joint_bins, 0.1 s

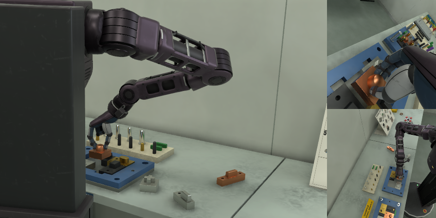R joints 65 52 -108 129 50 -36 5, 303 -51 920, 0 0 -100, 14 99 0, 19, tips 12 22 104, 20 54 106, 6 54 106, -8 35 47, -18 35 43. Torso joints 778. Base. Camera -949 -392 1371, 96 11 -25, 13 -99 3

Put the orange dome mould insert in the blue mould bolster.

125 126 128 126 125 129 128 11 128 128 128 128 128 128 128 128 128 128 128 128 128 128 128 128 128 128 128
